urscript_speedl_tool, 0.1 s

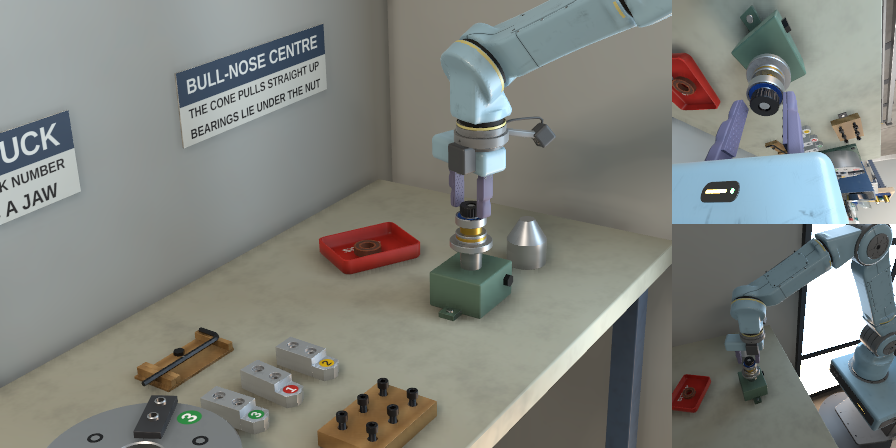R 166 534 1288, 1 100 0, 56 0 -83, 42. Camera 680, -2 39 92, 100 5 0

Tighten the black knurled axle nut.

speedl(in_tool([0.034, -0.003, 0.001, 0.01, 0.00, -1.86]), a=5)
rq_move(105)
